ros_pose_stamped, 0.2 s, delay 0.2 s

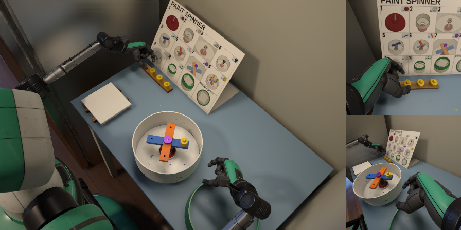R 458 -237 173, -33 55 -77, 86 52 0, 27, tips 15 18 124, 15 75 125, 6 43 74, -10 40 66, -22 39 60. L 645 322 74, 16 -58 -80, -97 -26 0, 23, tips 15 -20 124, 15 -73 126, 6 -43 74, -10 -40 66, -21 -40 59. Base. Camera 131 -439 1096, 35 40 -85, 77 -64 1
right_pose: {position: {x: 0.4583, y: -0.2370, z: 0.1728}, orientation: {x: -0.462, y: -0.819, z: -0.170, w: 0.296}}
right_gripper: {position: 0.0267}
right_thumb: {thumb_x: 0.0155, thumb_y: 0.0176, thumb_z: 0.1243}
right_index: {index_x: 0.0147, index_y: 0.0754, index_z: 0.1254}
right_middle: {middle_x: 0.0061, middle_y: 0.0433, middle_z: 0.0738}
right_ring: {ring_x: -0.0098, ring_y: 0.0402, ring_z: 0.0662}
right_little: {little_x: -0.0216, little_y: 0.0387, little_z: 0.0597}
left_pose: {position: {x: 0.6452, y: 0.3224, z: 0.0739}, orientation: {x: 0.753, y: -0.577, z: 0.252, w: 0.191}}
left_gripper: {position: 0.0235}
left_thumb: {thumb_x: 0.0152, thumb_y: -0.0198, thumb_z: 0.1243}
left_index: {index_x: 0.0152, index_y: -0.0732, index_z: 0.1256}
left_middle: {middle_x: 0.0063, middle_y: -0.0434, middle_z: 0.0738}
left_ring: {ring_x: -0.0096, ring_y: -0.0403, ring_z: 0.0658}
left_little: {little_x: -0.0209, little_y: -0.0395, little_z: 0.0592}
base: {forward: 0.0000, left: 0.0000, turn_left: 0.000}

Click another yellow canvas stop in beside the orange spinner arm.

right_pose: {position: {x: 0.4583, y: -0.2371, z: 0.1728}, orientation: {x: -0.462, y: -0.819, z: -0.170, w: 0.296}}
right_gripper: {position: 0.0268}
right_thumb: {thumb_x: 0.0151, thumb_y: 0.0170, thumb_z: 0.1248}
right_index: {index_x: 0.0146, index_y: 0.0754, index_z: 0.1254}
right_middle: {middle_x: 0.0062, middle_y: 0.0435, middle_z: 0.0736}
right_ring: {ring_x: -0.0098, ring_y: 0.0402, ring_z: 0.0659}
right_little: {little_x: -0.0214, little_y: 0.0387, little_z: 0.0597}
left_pose: {position: {x: 0.6467, y: 0.3172, z: 0.0533}, orientation: {x: 0.754, y: -0.577, z: 0.252, w: 0.190}}
left_gripper: {position: 0.0233}
left_thumb: {thumb_x: 0.0157, thumb_y: -0.0195, thumb_z: 0.1243}
left_index: {index_x: 0.0152, index_y: -0.0730, index_z: 0.1256}
left_middle: {middle_x: 0.0063, middle_y: -0.0435, middle_z: 0.0740}
left_ring: {ring_x: -0.0097, ring_y: -0.0395, ring_z: 0.0662}
left_little: {little_x: -0.0207, little_y: -0.0395, little_z: 0.0593}
